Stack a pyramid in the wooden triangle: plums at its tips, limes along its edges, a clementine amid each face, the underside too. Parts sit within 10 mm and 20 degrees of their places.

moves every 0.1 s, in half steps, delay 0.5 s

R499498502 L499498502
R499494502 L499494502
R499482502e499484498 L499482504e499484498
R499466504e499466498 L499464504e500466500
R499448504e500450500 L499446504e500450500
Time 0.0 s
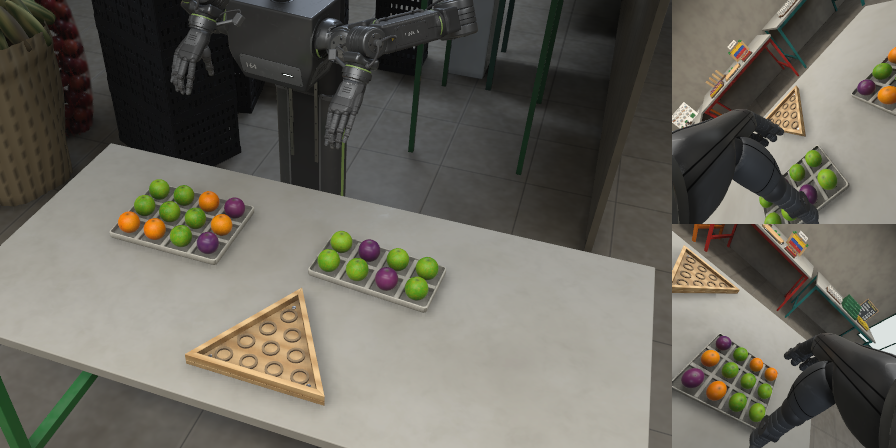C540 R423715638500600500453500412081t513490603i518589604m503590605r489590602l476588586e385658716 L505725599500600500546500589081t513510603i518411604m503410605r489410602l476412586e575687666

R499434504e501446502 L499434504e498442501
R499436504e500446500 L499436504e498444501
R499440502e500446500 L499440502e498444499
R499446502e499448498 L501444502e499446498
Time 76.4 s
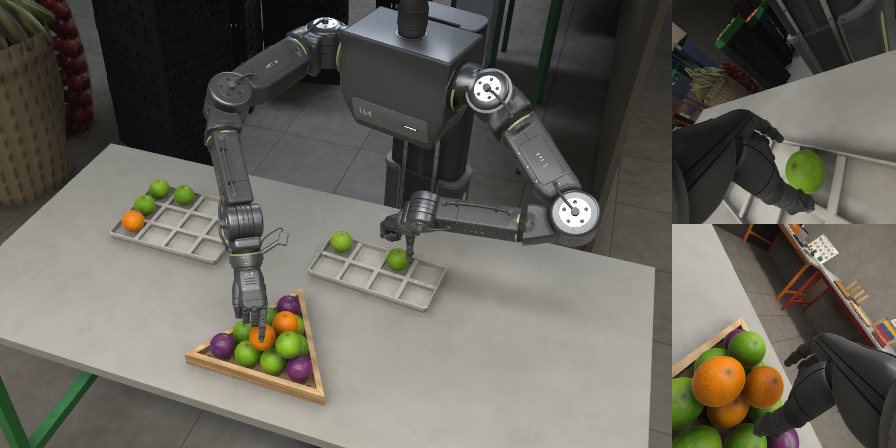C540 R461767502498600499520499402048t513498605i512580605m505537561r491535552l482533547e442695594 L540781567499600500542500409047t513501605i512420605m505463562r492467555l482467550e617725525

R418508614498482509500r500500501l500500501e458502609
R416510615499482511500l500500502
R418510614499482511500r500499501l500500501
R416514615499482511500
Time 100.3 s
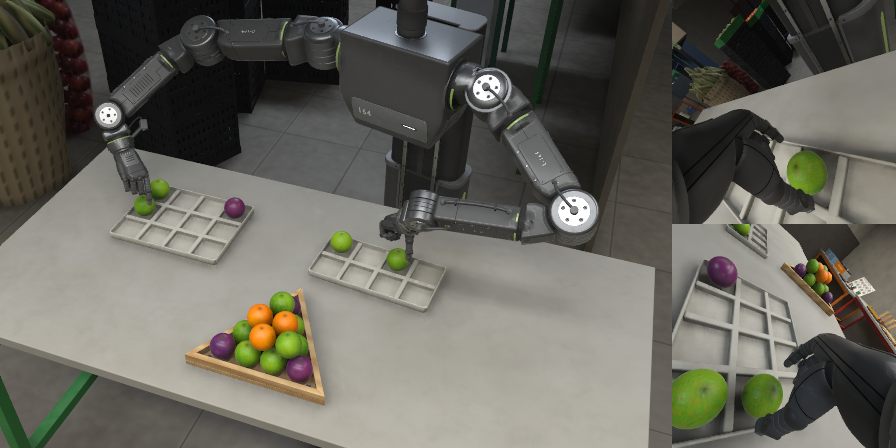C540 R384787617500600500557500418036t512506604i513573606m505536562r492534555l482533550e424705666 L540781567500600500542500409047t513501605i512420605m505463562r492467555l482467550e617725524

Rr500500497
Rt501514499i501488499m500500497l501500498
Rm500500497r500500498l500500498
R502496501r500500498l500500498
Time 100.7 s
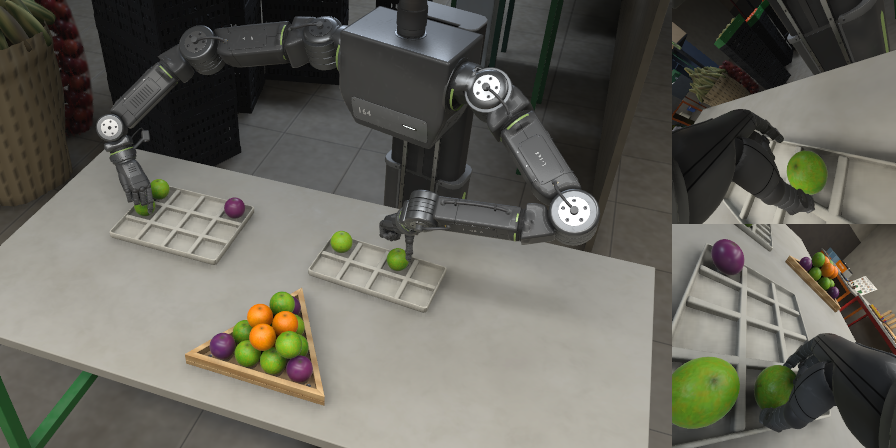C540 R384790617500600500557500418032t512509605i513570606m505537560r492534554l482533549e424708663 L540781567499600500542500409047t513501605i512420605m505463562r492467555l482467550e617725524

R502488499m500500497r500500498l500500498
R505468496
R511446487500502500500m500500498r500500498l500501498
R529436456500506500500
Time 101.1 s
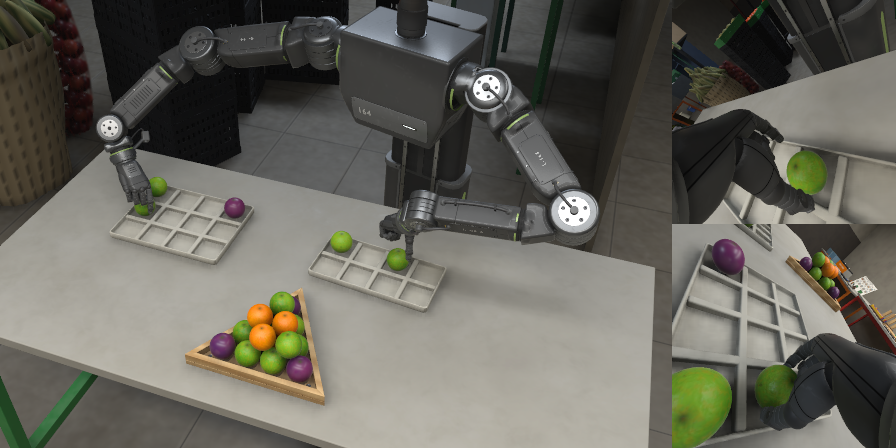C540 R384790617500600500557500418030t512510604i513569605m505537557r492534552l483533547e424708663 L540781567500600500542500409047t513501605i512420605m505463562r492467555l482467550e617725524

R549436424500508500500
R565446397500510500500m500501499r500501498l500501499
R571454383500512500500
R574462380500514500500e491484476
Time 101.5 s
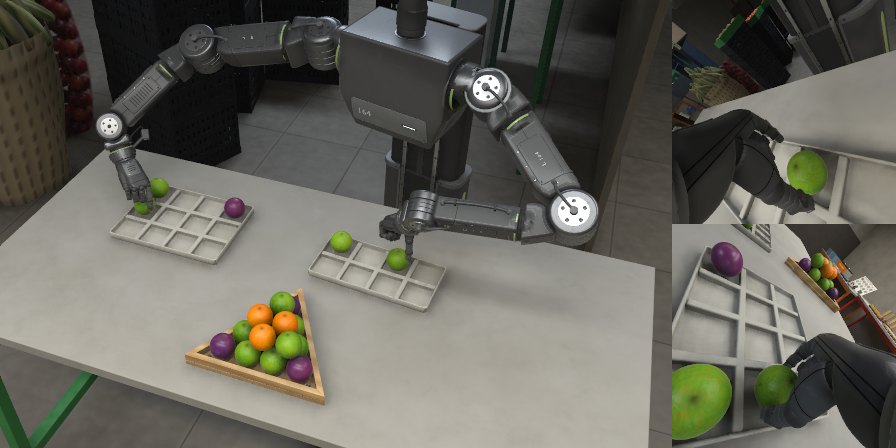C540 R384786616500600500557500418030t513511605i513569606m505537554r492534550l482533545e424706666 L540781567500600500542500409047t513501605i512420605m505463562r492467555l482467550e617725524

R574466380498514501500
R576470379498512501500r499501499l500501500
R577472381498512499500
R576474379498512499500
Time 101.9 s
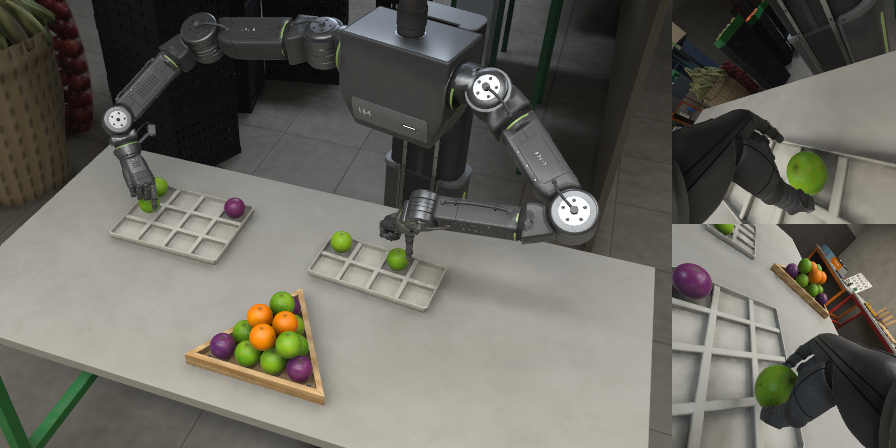C540 R393777602500600501552501415030t513511605i513569606m505537553r492535548l482534543e424702668 L540781567500600500542500409047t513501605i512420605m505463562r492467555l482467550e617725524

R576476379498514499500e489488422
R576478377498514501500e491484415
R576478379500514500500e494480406
R576482379500514500500e501482398
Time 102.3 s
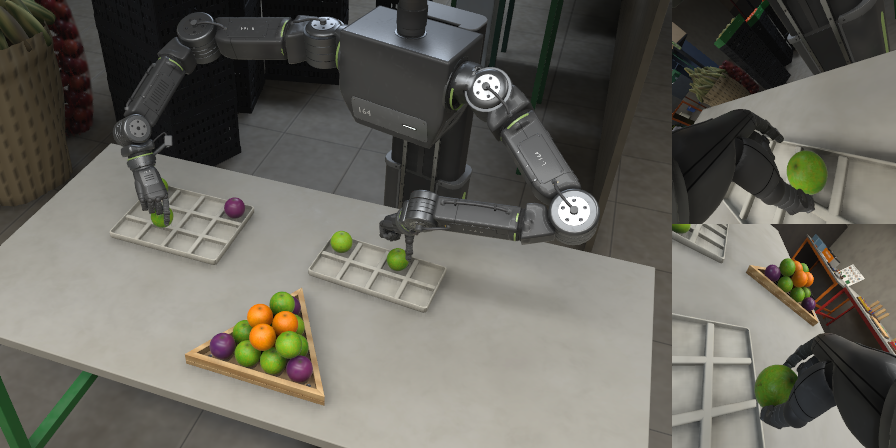C540 R405772581500600500545501411030t513511605i513569606m505538553r491535547l482535543e422700661 L540781567500600500542500409047t513501605i512420605m505463562r492467555l482467550e617725524

R574480380500514500500e507478390
R574484380498514501500
R574486380498512501500
R576490379498512501500
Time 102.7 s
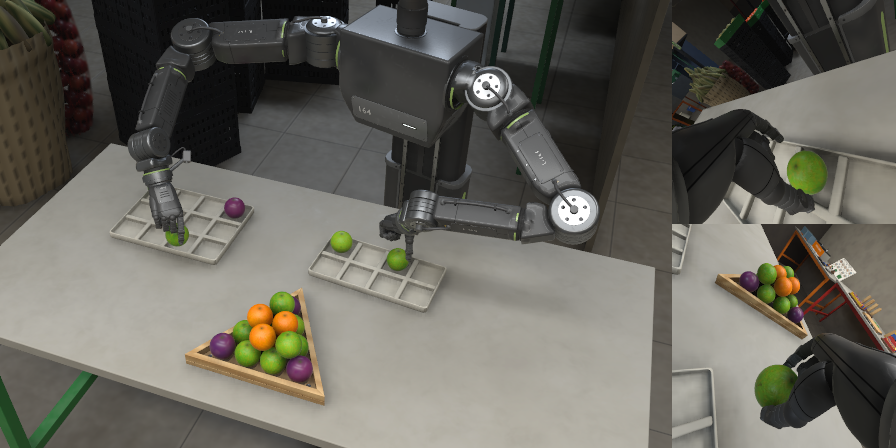C540 R419769557500600500537500407030t513511605i513569606m505538553r491536547l482535543e421698648 L540781567500600500542500409047t513501605i512420605m505463562r492467555l482467550e617725524

R576492379498514501500e542486376
R574496380498514501500e552488375
R574498380498514501500
R574506380498514501500
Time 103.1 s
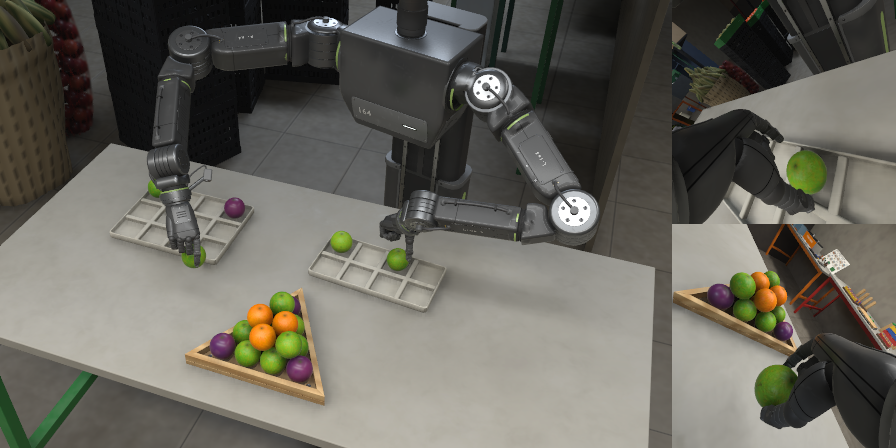C540 R430766539500600500531500405030t513511605i513569606m505538553r491536547l482535543e422694629 L540781567500600500542500409047t513501605i512420605m505463562r492467555l482467550e617725524

R571516384498514501500
R558534409
R539548437498508501500
R519552470
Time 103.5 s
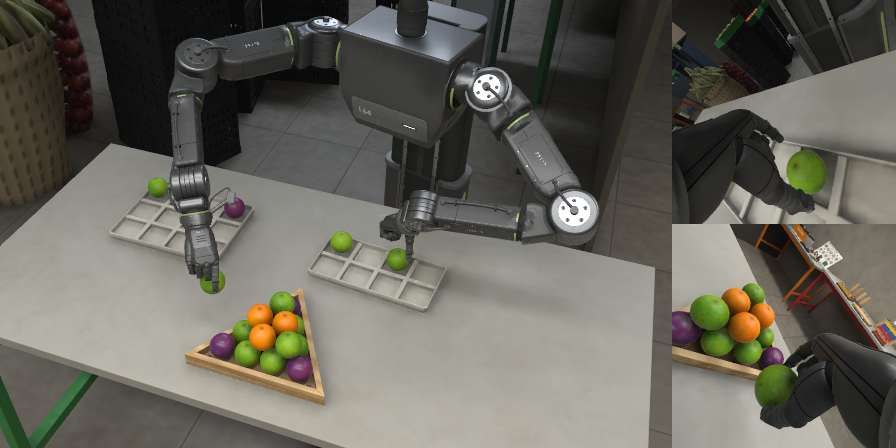C540 R442766518500600500524500403030t513511605i513569606m505538553r491536547l482535543e430692609 L540781567500600500542500409047t513501605i512420605m505463562r492467555l482467550e617725525

R506542490
R499526502
hold
hold
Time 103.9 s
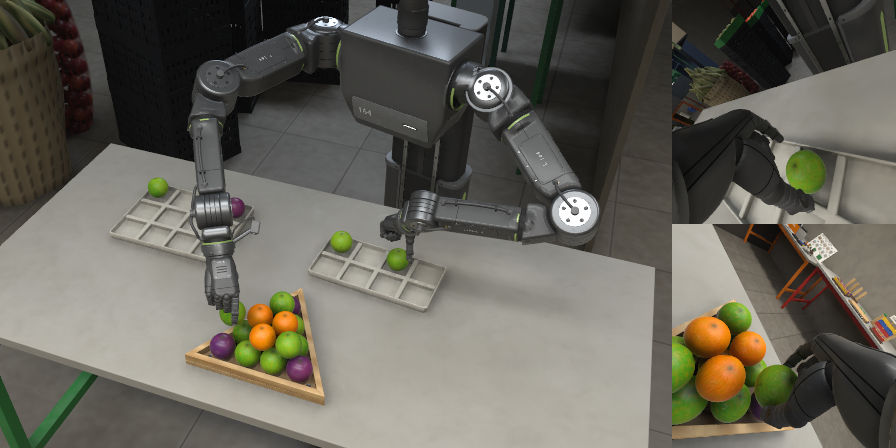C540 R453770501500600500518500402030t513511605i513569606m505538553r491536547l482535543e442698593 L540781567499600500542500409047t513501605i512420605m505463562r492467555l482467550e617725525

hold
hold
hold
hold
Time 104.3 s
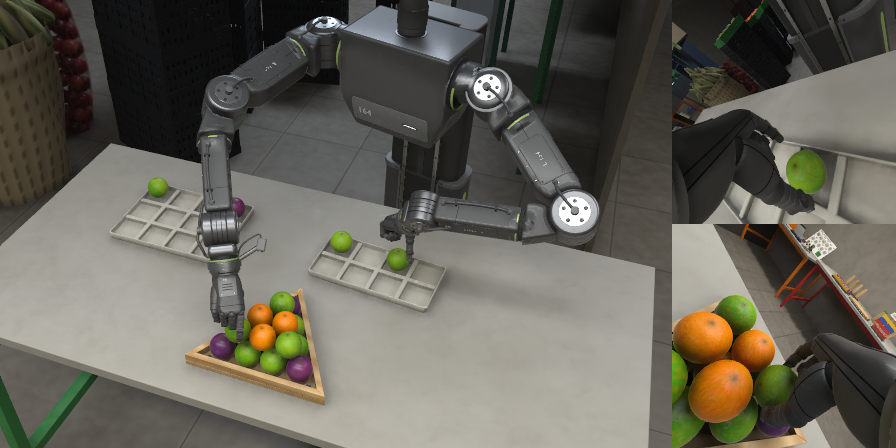C540 R454776500500600500516500401030t513511605i513569606m505538553r491536547l482535543e445702591 L540781567499600500542500409047t513501605i512420605m505463562r492467555l482467550e617725525

R500498506
R498498507
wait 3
R501500504t501510499i500490499 L501530502t499499500i500502500
R502504506t500504500i500496500 L501558502t499493500i500508500
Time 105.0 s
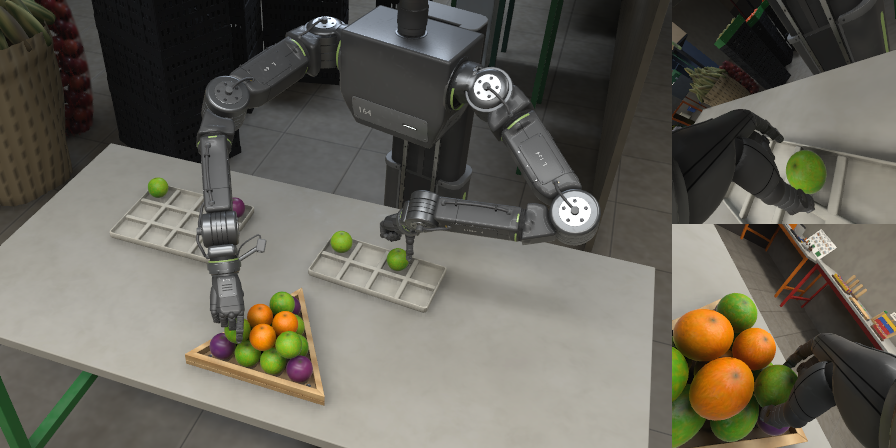C540 R453776500500600500516499401030t513511605i513569606m505538553r491536547l482535543e445702591 L540781567499600500542500409047t513501605i512420605m505463562r492467555l482467550e617725525

Rt500499500i500501500 L501562502t500489500i500512500
Rt500499500 L501542504t500490500i500511500
Rt500498500i500502500 L501518504t500491500i500504500
R501496504t500498500i500502500 Lt500501500
R501488502t500494500i500505500m500500501r500500501l500500501 Lt501496500i501507500m500500499r500499498l501500499
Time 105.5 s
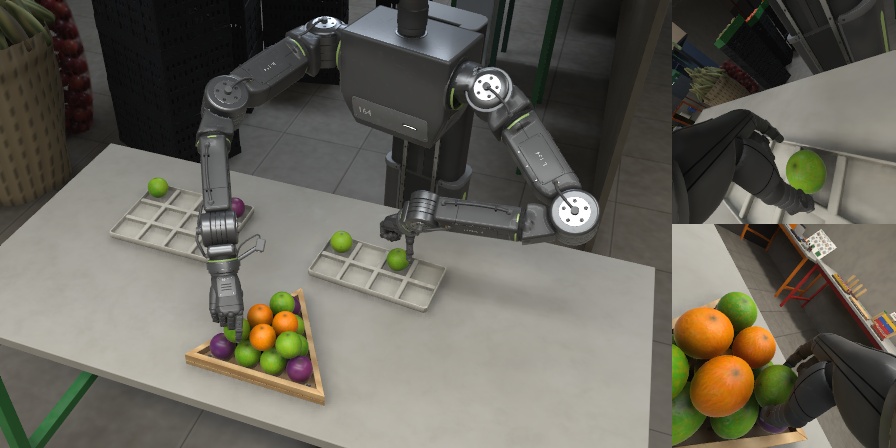C540 R453776500500600499516499401031t513510605i513570605m505538553r491536547l482535543e444703592 L540785567499600500542500409044t512499605i512423605m505463562r492467555l482467550e617726525

R499474504t500491500i500509500m500499505r500500503l500498502e497480497 Lt501491499i501511499m500500497r500500497l501500498
R495454512i500506500m500499506r500499503l501497503
R489438528500498500500m500499506r500499505l500499503 Lt501487499i501513499m500500497r500500498l501500498
R474438561499496498500m500500504l500500503 L501496502m500500497r500500498l500500498
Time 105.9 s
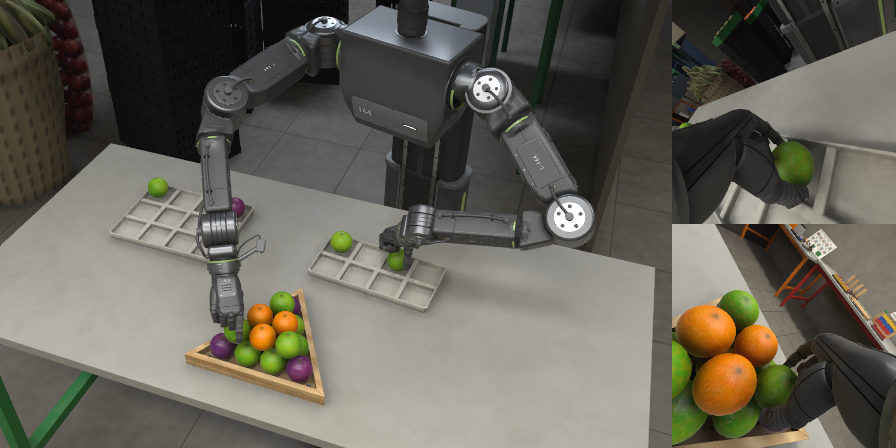C540 R453777501500600499516499401035t513508605i513572606m505538553r491536547l482535543e444703592 L540790567499600500542500409033t512492605i512430605m505463561r492467555l482467550e617728526

R456450595498492499500m500500503r500500503l500500502 L498488501i501513498r500500498
R445468621497492497500e423466611 L496468499i501513498m500500497r500500498l500500498
R440480633495490497500r500500502l501500501e427478624 L490446493499498498500
R438490636497490497500l501500501e437494630 L472432473499490498500t500487499m500500498r500500498l500499498
